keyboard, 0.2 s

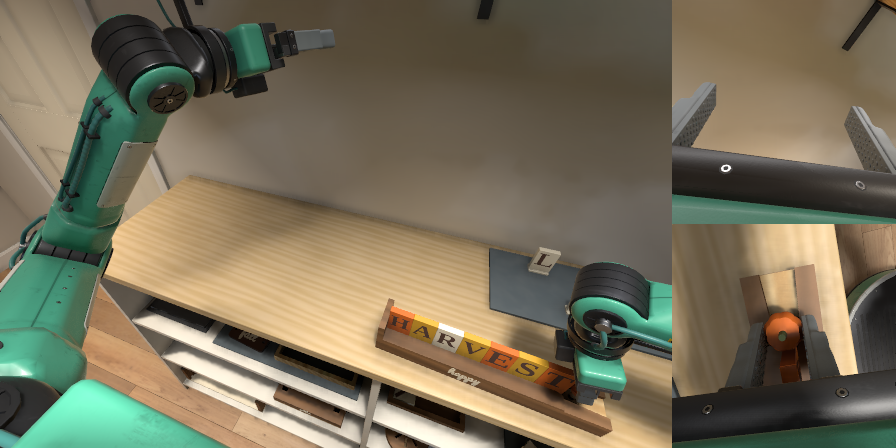R 400 523 200, 28 95 -13, -41 -1 -91, 30. L -57 101 496, 66 7 75, 73 -32 -61, 110. Base. Camera 595, 0 66 75, 100 0 0

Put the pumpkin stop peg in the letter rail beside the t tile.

R> x30
